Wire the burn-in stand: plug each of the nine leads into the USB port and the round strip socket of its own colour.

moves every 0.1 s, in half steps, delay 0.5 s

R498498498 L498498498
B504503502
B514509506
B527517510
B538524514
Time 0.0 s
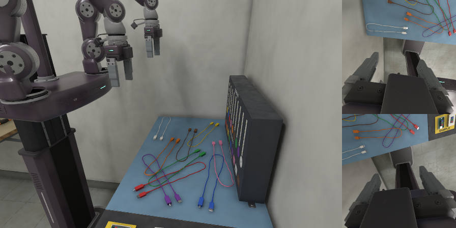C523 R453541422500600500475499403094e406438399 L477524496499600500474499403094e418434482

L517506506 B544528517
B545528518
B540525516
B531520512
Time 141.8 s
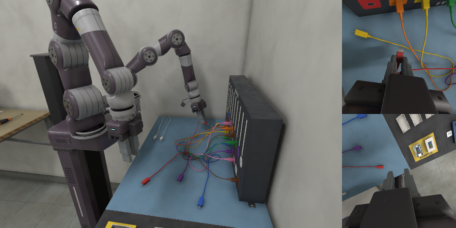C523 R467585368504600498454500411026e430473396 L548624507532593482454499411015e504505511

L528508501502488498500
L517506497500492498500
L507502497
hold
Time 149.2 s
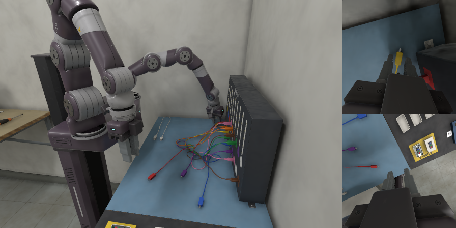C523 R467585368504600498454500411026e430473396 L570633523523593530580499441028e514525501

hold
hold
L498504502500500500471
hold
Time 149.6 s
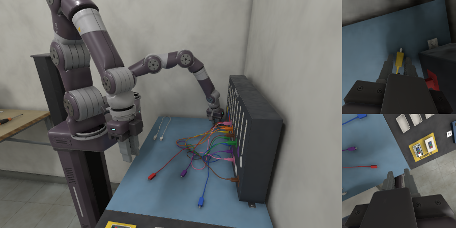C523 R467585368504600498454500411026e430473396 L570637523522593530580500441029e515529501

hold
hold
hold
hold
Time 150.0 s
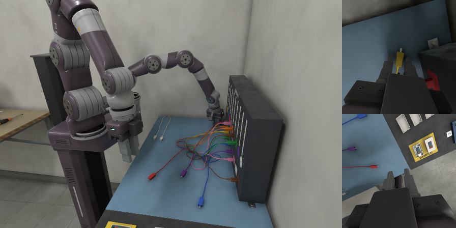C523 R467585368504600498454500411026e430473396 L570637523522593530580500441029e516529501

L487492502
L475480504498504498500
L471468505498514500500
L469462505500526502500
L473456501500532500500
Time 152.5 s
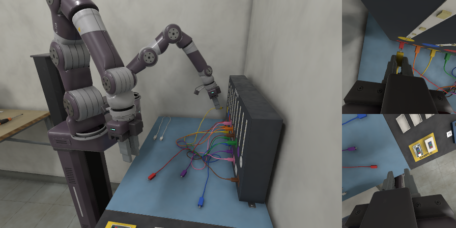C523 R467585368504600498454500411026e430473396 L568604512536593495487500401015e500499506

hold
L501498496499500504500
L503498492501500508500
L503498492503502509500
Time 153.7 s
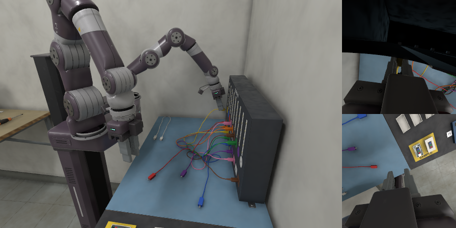C523 R467585368504600498454500411026e430473396 L571605510530595493482499402015e504503505

L523496496499500494500
L529496497499500492500
L533494496500500490500
L529494497500500490500
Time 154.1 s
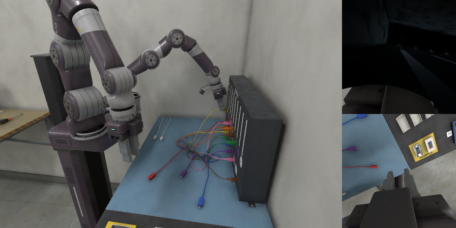C523 R467585368504600498454500411026e430473396 L573605510529595493482499402015e505505505

hold
L516496499501500496500
L506498501500500498500
L502498502500500500500
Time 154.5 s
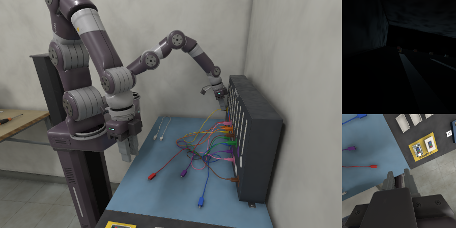C523 R466585368504600498454500411026e430473396 L575605509530595493482499402015e506506505

L500498502
L500500502
hold
hold
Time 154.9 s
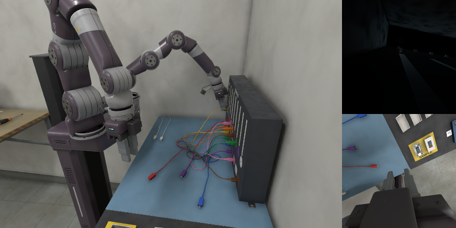C523 R466585368504600498454500411026e430473396 L575605509530595493482499402015e506506505

L500500502502500500511
hold
hold
hold
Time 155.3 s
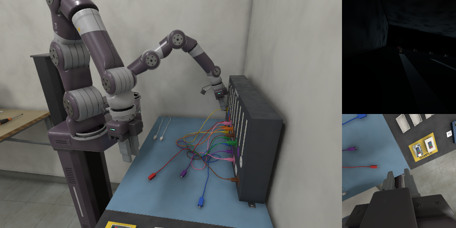C523 R467585368504600498454500411026e430473396 L575605509530595493482499402015e505506505

L492488501
L482472501
L463456502500508500500
L441446502500518502500
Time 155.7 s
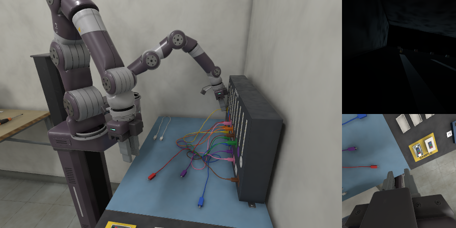C523 R467585368504600498454500411026e430473396 L575605510530595494482499402026e506506505

L419448498501524504500
L403454495501528504500
L396460494501530504500
L394464491501528504500
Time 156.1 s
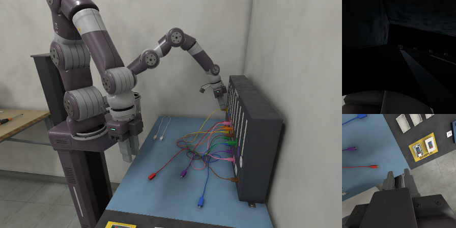C523 R467585368504600498454500411026e430473396 L572601510530595494481499402026e504503505

L394468491501528506500
L392468491503530507500
L400470492503528505500
L408474492501526504500
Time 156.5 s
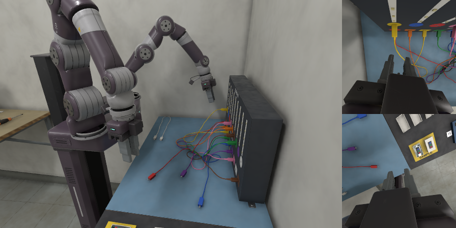C523 R467585368504600498454500411026e430473396 L552590509527596488460500408026e487487505

L424478493501522504500
L440482495501516504500
L456488496501512504500
L472492497
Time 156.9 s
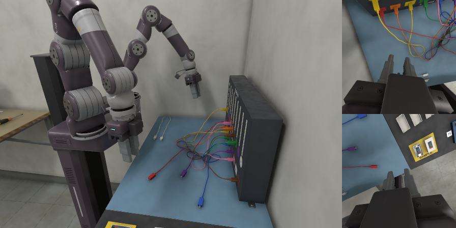C523 R467585368504600498454500411026e430473396 L532583508522596485444500417026e475479504

L482494499
L492498501500502500500
hold
hold
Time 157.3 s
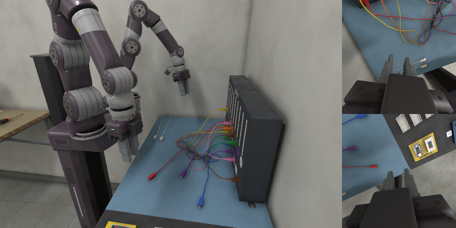C523 R467585368504600498454500411026e430473396 L516579506518597483432500427026e460474501

hold
hold
hold
L500498498
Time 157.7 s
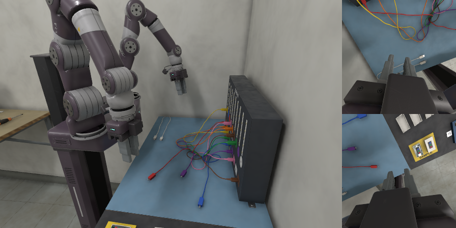C523 R467585368504600498454500411026e430473396 L513578506518597483431500428026e458473500

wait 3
B497497500
B487490500
B475480500
B468474500
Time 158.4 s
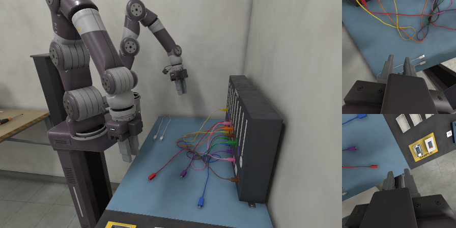C523 R467585368504600498454500411026e430473396 L514578506517597483431500428026e458473500

B470475499
B478482499
B489492500
hold
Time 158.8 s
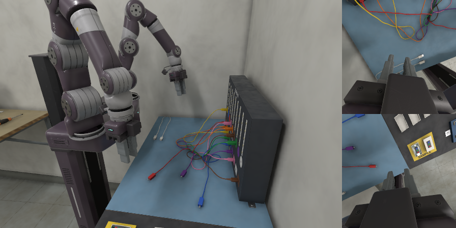C523 R464585366503600497454499411026e427473395 L511579504517597483431499428026e455473499

hold
hold
hold
hold
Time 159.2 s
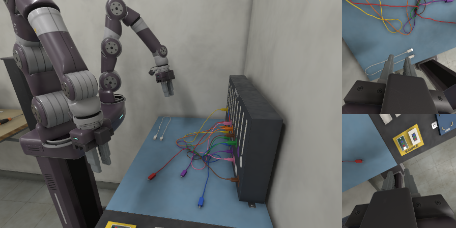C523 R448585357505600498454501411026e413473387 L494577495518597484431501428026e441473491

hold
hold
hold
L494516497
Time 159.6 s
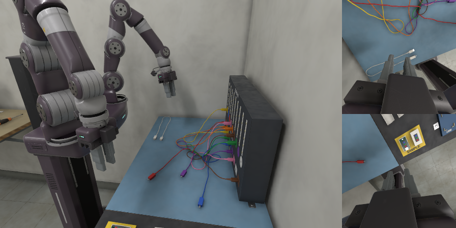C523 R450585359504600498454500411026e413473387 L497579497517597483431500428026e441473491

L487530492500504500500
L485540491498514498500
L485548491498526498500
Re500498500 L482554489496532497500e538524517
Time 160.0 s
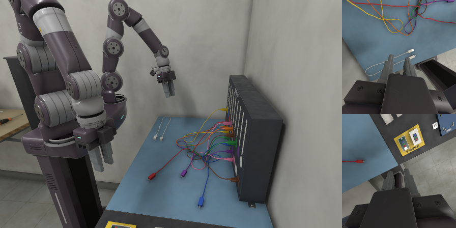C523 R450585358504600498454500411026e413473387 L496578496517597483431500428026e441473491

L482556489496534497500
L482556489496536497500
L480556488496536497500
L480556486496534499500
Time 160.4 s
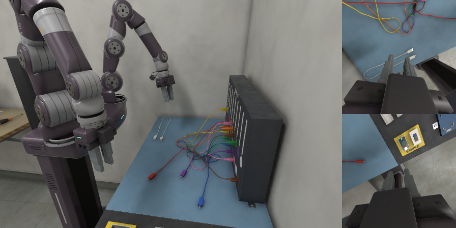C523 R450585358504600498454500411026e413473387 L494586495517597481425500434026e444474492

L482556489496536499500
L482558489494536497500
L482556487494534497500
L482554489496534499500
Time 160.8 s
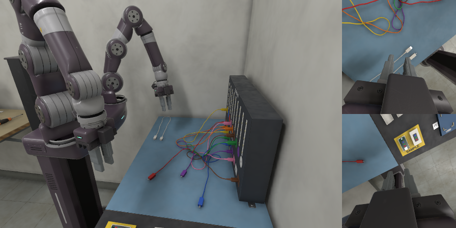C523 R450585358504600498454500411026e413473387 L491599492513596474410500455026e454480496

L482554489496534499500
L486548489496530499500
L491540492496526499500
Re500498500 L492534497496522499500e489542494
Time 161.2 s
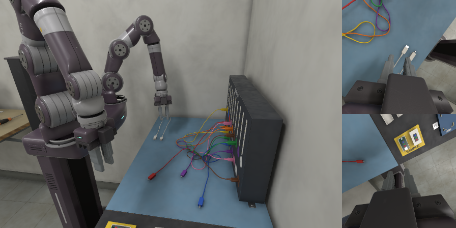C523 R450585358504600498454500411026e413473387 L487612489506594468402500481026e465489501

L496526499498516500500
L496518499500508500500
Re500498500 L498514500500504500500e500514498
hold
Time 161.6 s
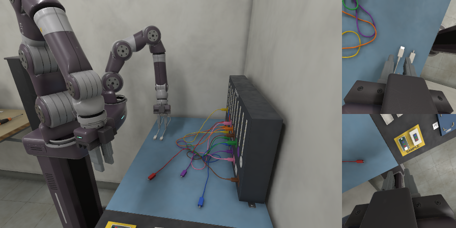C523 R450585358504600498454500411026e413473387 L484624487498593464400500505026e474500504

hold
hold
Re512488490 L496514499
L494528497
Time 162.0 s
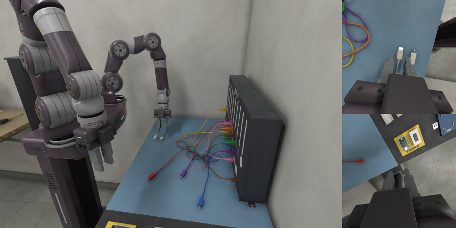C523 R450585358504600498454500411026e413473386 L483630487494593463401500516026e473509504

L496530497
L498524500
L498516502
L498510500
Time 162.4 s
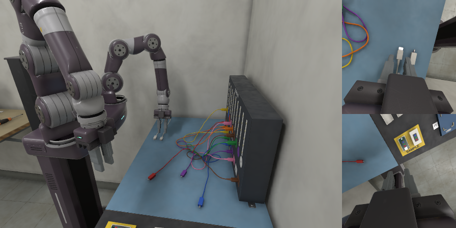C523 R450585358504600498454500411026e413473386 L483630487494593463401500516026e473509503

hold
hold
hold
hold
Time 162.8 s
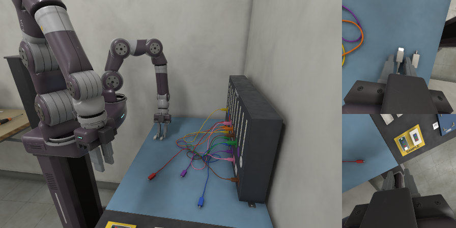C523 R450585358504600498454500411026e415471385 L483637486494593463401500516026e475515504

L498502500500500500474
hold
hold
hold
hold
